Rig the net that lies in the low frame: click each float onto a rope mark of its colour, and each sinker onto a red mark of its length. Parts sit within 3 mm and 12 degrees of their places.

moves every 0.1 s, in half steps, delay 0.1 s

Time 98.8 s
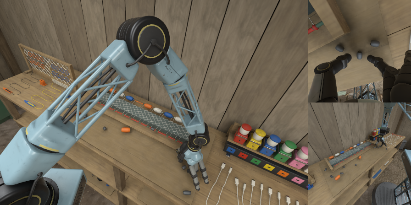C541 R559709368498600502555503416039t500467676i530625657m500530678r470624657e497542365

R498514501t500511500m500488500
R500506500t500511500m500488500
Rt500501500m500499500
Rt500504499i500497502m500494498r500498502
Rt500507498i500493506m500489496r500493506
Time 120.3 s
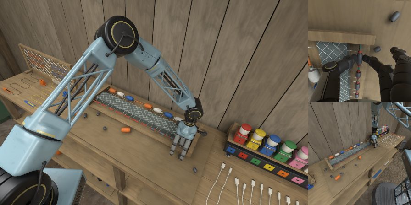C541 R559700400502600504452504413010t500483674i530595676m500516677r470596675e475551390

R497538499t500529485m500456473
R499534498t500530484m500453471
R499520498t500532482m500450467
R498504496t500533482m500449467
R499498498
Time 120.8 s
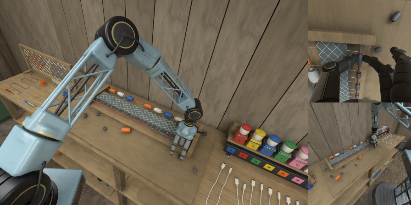C541 R559700400502600504452504413010t500483674i530595676m500517677r470595676e475551390

R499496498m500449466
hold
R497498499
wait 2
Rt500518492m500472487
Rt500501500m500499500
R500494500t500499500m500501500
R500488500
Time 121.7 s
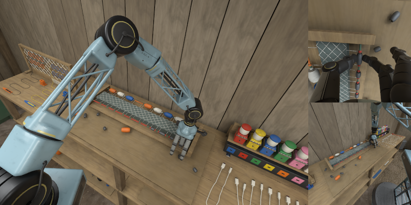C541 R559699400502600503451503413013t500481675i530595676m500517678r470595676e474550390

R499478498t500500499m500500499
R502468492500504500500t500499500m500501500
R512464468500516500500t500494501i500513493m500506501r500513493
R522468440500530500500t500489501i500520489m500510501r500520489e503486489
R533478418500540500500t500486501m500513501r500520488
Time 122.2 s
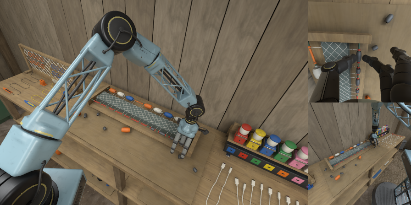C541 R561693396502600503445503417018t500479675i530601673m500520677r470601673e473546388

R537488412500544500500t500486500i500514490m500513500r500517488
R536500408500546500500t500486500i500511491m500513500r500511492
R536510408500546500500t500489500i500509493m500510500r500507494
R530526418498542501500r500503497
R527538433498534501500i500503498r500502498
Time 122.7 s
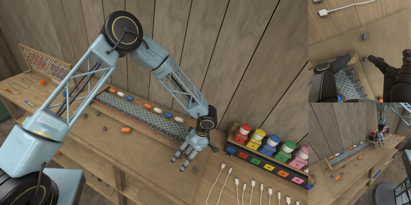C541 R570692373503600502416504445055t500460675i530623658m500538678r470623658e482548384

R518542458500520500500
R509536479500510500500m500501500
R501524493
R500512500
hold
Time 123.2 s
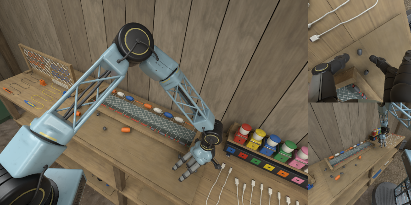C541 R573700365503600502410503457059t500458675i530625657m500540678r470625657e488554383

hold
hold
hold
R498500501
R498512501t500503500m500497500
R497532504500498500500t500506500m500493500
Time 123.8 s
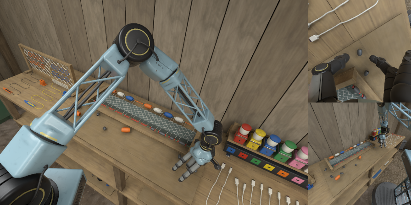C541 R573701365503600501410503457058t500458675i530625657m500540678r470625657e488554384

R499546503t500510500m500490500
R501544502499498498500t500511500m500489500
R500530500t500511500m500488500
R498518501t500511500m500488500
R500508500t500511500m500488500
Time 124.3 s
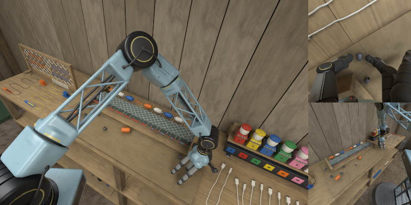C541 R573710365503600501410503456029t500472676i530625657m500525678r470625657e491560385

Rt500511500m500490500
Rt500502499i500499501m500496499r500499501
Rt500505498i500497503m500492497r500495505
R501506502t500507497i500492506m500486495r500493506
Rt500508497i500491508r500493506
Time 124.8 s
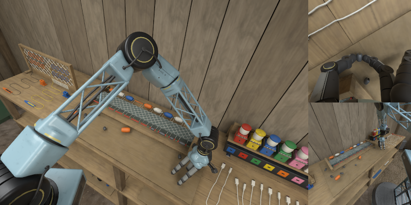C541 R573711365503600501410503456014t500479675i530621660m500517677r470621660e491560385

R501500502i500492506m500488496r500492506
R501494502i500492506r500492506
R499482503i500492505r500492506
R498466501i500492505r500492505
R489446508500496500500i500492505r500492505
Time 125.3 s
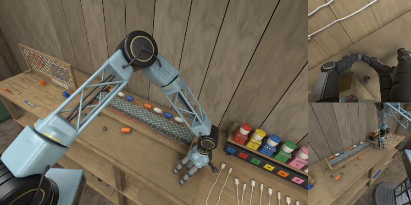C541 R573707365503600501410504456013t500479675i530608669m500516677r470609669e490558384

R472428524500492500500i500492505r500493504
R450424545500488500500i500492504r500493504e429442511
R427438567500484500500e415448519
R414462581501482502500
R410478585499480503500t500508497i500496502r500497501
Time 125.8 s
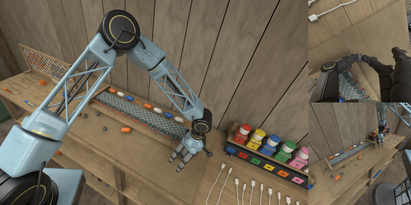C541 R559692379503600502416504445013t500479675i530598675m500516677r470600674e472544387

R408488586498480501500
R407496589500478500500r500497501
R405500590500478500500r500496501
R404500588501478502500
R405500590501478502500
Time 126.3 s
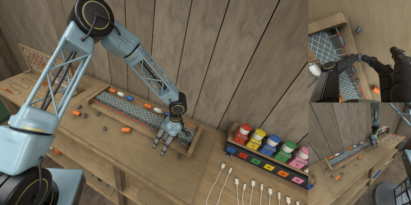C541 R535690401503600502428504430013t500479675i530595676m500516677r470595676e451538392

R406500587500478500500
R406502587500480500500
R407502589501480502500
R411504584501480502500
R419506578500480500500
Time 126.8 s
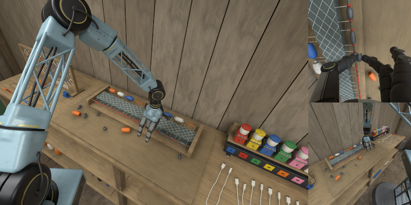C541 R510691424502600503443504418013t500479675i530595676m500516677r470594676e433538395

R433512561500484500500
R454516541501490502500
R477516521501496502500
R495510507
R499504503
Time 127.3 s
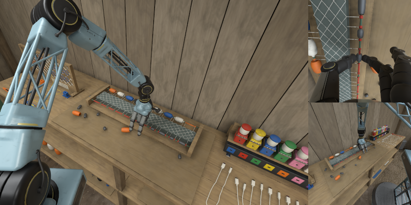C541 R500694434502600503450503414013t500479675i530595676m500516677r470594676e427540398

hold
hold
hold
R501506497t500512496i500502499m500484494r500503499
R503516496t500523490i500505497m500468484r500506498
R503522496t500534482i500504498m500453469r500505498
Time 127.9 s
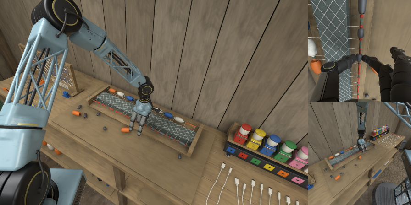C541 R500695434501600503450503414013t500480675i530595676m500516677r470595676e427541398

R501524497t500534481i500501499m500452468r500501500
R499526498t500534481i500498501r500497501
R500526500i500497501m500452468
R500526500i500497501r500497501
R500534500i500498501
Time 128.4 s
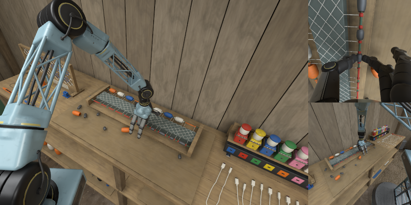C541 R500700434502600503450504414010t500482674i530596675m500515676r470596675e430544400

R501534497
hold
R501518497
R501504497
R501498497
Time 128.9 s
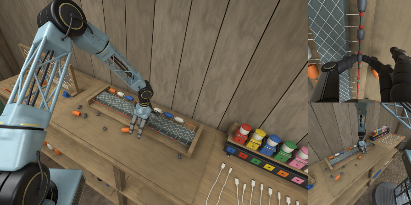C541 R500700434502600504450504414010t500482673i530595676m500516676r470596676e430544400

R501496497
hold
hold
R499498498t500517493m500472487
Rt500499500m500499500
R500494500m500501500
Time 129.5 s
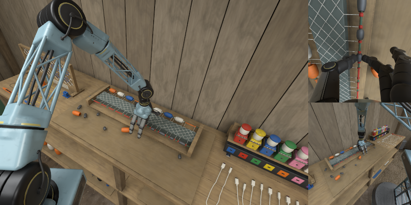C541 R500700434501600503450503414012t500481674i530595676m500516677r470596676e429543399

R500488500
R497478499499496498500t500500499m500500499
R490470499500492500500t500499500m500501500
R470472496500476500500t500493501i500514492m500508501r500514493
R452478492500460500500t500489501i500517491m500512501r500517491
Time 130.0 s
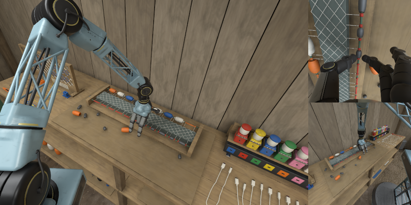C541 R498695433502600503453504412014t500480674i530595676m500517677r470596675e428540398

R438486490500446500500t500486502i500517490m500514501r500516490
R431494490500440500500t500485501i500514490m500513500r500516489
R428500489500438500500t500486501i500513490m500513500r500513490
R426504490500440500500t500486500m500512500
R433510491500444500500t500487500i500506495m500512500r500503497
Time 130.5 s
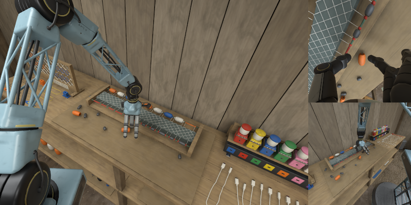C541 R482692431500600504503504400052t500461676i530620660m500537678r470622660e425531390

R443520492500452500500t500488500i500503498m500512500r500505496
R463526495500468500500t500492500r500505496
R478526498498484501500
R492520498499494503500
R499510498
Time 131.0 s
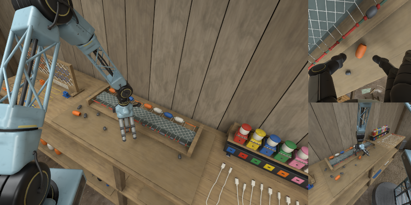C541 R470698429499600503534503406078t500448676i530625657m500550678r470624658e426529389

R502502499
hold
hold
hold
hold
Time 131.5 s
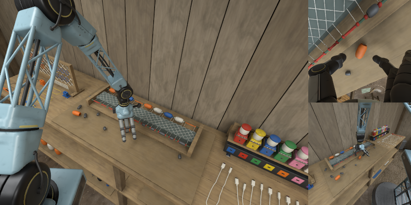C541 R471699429499600503534504406079t500448676i530625657m500550678r470623658e427529389

hold
R499522498t500504500m500496500
R498542496500498500500t500507500m500493500
R499546498t500510500m500490500
R500534500t500512500m500489500
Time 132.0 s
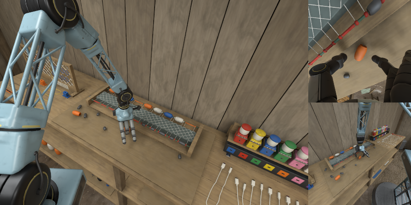C541 R470705429498600503534503406067t500453676i530625657m500544678r470623658e429533392

R499522498t500512500m500488500
R499514498t500512500m500488500
Rt500512500m500488500
Rt500512500m500489500
Rt500505500m500497500
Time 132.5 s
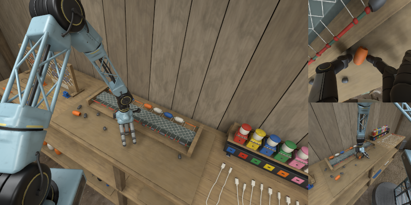C541 R470709429498600503534504406037t500468676i530625657m500528678r470623658e431536394

Rt500503499i500499501m500495499r500500499
Rt500506498i500495504m500489497r500497503
Rt500508497i500491507m500485495r500493506
Rt500508497i500492506r500492506
Rt500510497i500492506m500486495r500491506
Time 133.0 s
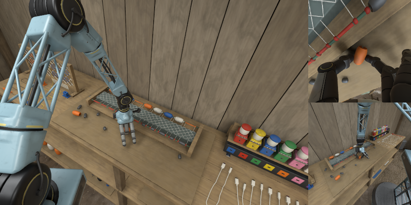C541 R470709429498600503534504406030t500472676i530617663m500524677r470616664e431535394

Ri500492505m500486496r500493505
Ri500492505r500492505
R500496500i500492505r500492505
R500490500i500492505
R502476499i500492505r500494503
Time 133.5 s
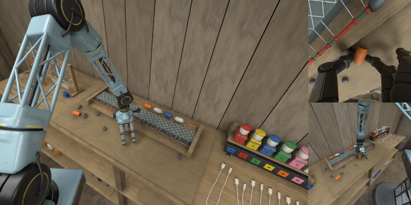C541 R470708429498600503534504406029t500472675i530605671m500524678r470604672e431535393

R504460500500498500500i500492504r500495502
R519436501500488500500i500493504r500495502
R538422502499476498500i500494503r500495502
R560430506500462500500
R577450508500450500500
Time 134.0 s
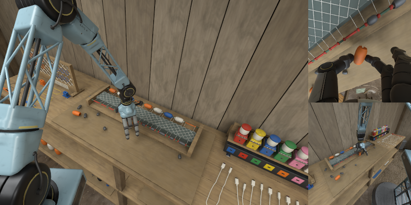C541 R477692430499600504549504413029t500472675i530596676m500524678r470597675e430526385

R590474506500444500500
R591486508500442500500
R590494506500444500500
R591498508500444500500
R591500508500444500500
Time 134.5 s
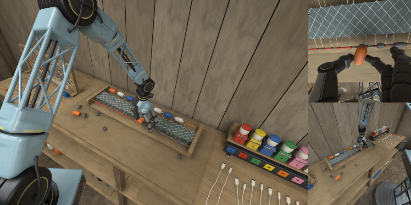C541 R501688431497600502586504449029t500472675i530595676m500524678r470596676e449528383

R590500506500442500500
R590500506502442499500
R591500505502444499500
R590500506500444500500
R589498509500444500500
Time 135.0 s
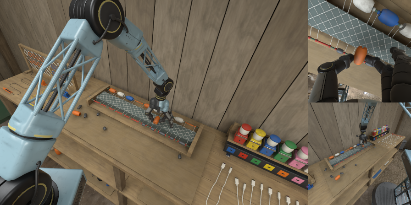C541 R522688433496600500600504494029t500472675i530595676m500524678r470596676e464533382

R589500509502444499500
R591500508502442499500
R590500506502442499500
R588498507502442499500
R588500507500444500500
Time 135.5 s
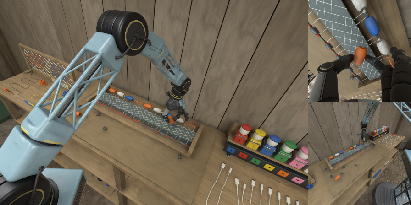C541 R548688435496600498587504550029t500472675i530595676m500524678r470596676e485543377

R589500509500444500500
R589502509502444499500
R588502507502444499500
R583506505501446497500
R574510506501452497500
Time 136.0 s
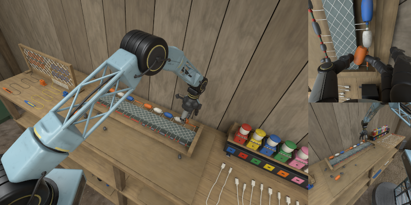C541 R571689437497600497551504586029t500472675i530595676m500524678r470596676e500557374

R552514504502466499500
R533514503502480499500
R514512501
R504508503499496498500
hold
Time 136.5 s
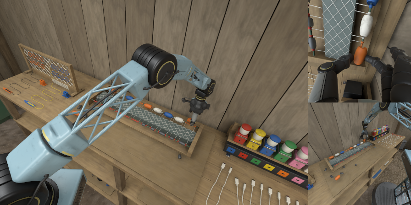C541 R579692438498600497535504594029t500472675i530595676m500524678r470596676e506564373

R500502500500500500500
hold
hold
R500508500500488500500t500513496i500502499m500481493r500501500
R500516500500480500500t500525490i500505497m500464483r500504498
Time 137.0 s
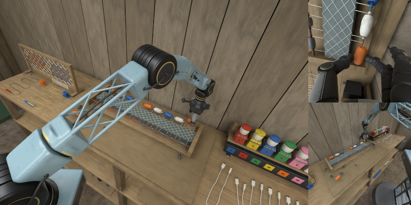C541 R579693438498600496532504595029t500472675i530595676m500524678r470596676e506565373

R502528499500484500500t500536483i500504498m500449469
R500532500t500537482i500501499m500448468r500500499
R500534500i500498501r500497501
R500532500i500497501r500497502
R500532500r500498502
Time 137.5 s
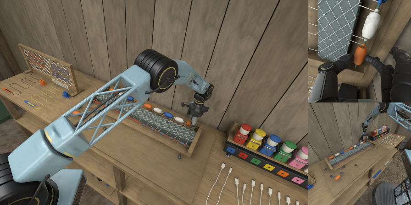C541 R579700438499600496525504597027t500474675i530597675m500523677r470597675e508570374

R500536500
R500540500
R500536500
R500518500i500499501r500499500
R502502499
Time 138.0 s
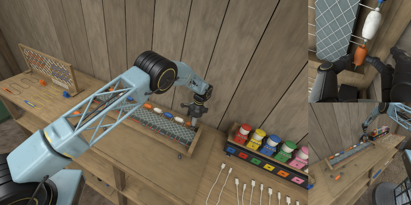C541 R579701438499600496525504597027t500473674i530595676m500523676r470595676e508570374

R502496499
R501492497
hold
hold
R500494500t500528489m500459479
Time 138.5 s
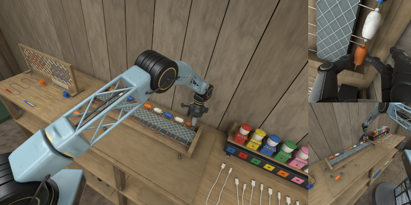C541 R579700438499600496525504597027t500473674i530595676m500523677r470595676e508569374

Rt500510497m500485495
R501490502t500500499m500500501
R502484504t500500499m500501500
R499470503502498499500t500500499
R493460495500494500500t500499500m500501499
R486452474500478500500t500495501i500509496m500505500r500509496
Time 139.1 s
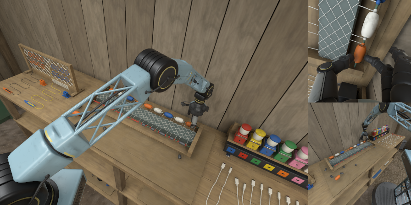C541 R580697439499600497525503597028t500473674i530595676m500524677r470595676e507567374

R478452451500462500500t500491501i500517491m500509500r500519490
R470462432500450500500t500488502i500517490m500512501r500519489
R462476425498442501500t500486501i500516490m500513501r500515490
R463490422498438501500t500490501i500514489r500511492
R463496422498438501500t500495500i500511491r500510492
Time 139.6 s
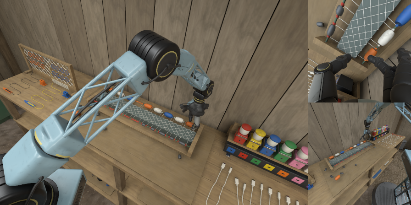C541 R572687424501600497484503599055t500460676i530615665m500538678r470616664e505546360

R463498420498438501500t500498500i500507494
R462500421498440501500
R462500421498440501500m500501500r500502498
R462502421499440503500
R464510422501440502500
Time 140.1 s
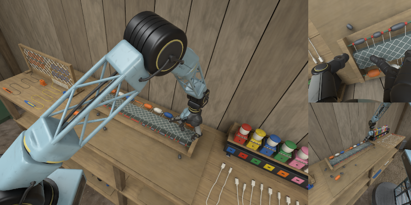C541 R564686405503600497438504578062t500456676i530624657m500541678r470624658e504536347

R465520423500440500500r500503497
R467538431498446501500
R472550445498456501500
R484554463498472501500
R494546481500488500500
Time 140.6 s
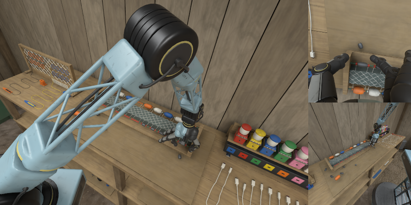C541 R555695385504600498407504535062t500456676i530624657m500542678r470622659e508533334

R499530494
R499514498500500500500
R500502500
R500500500
hold
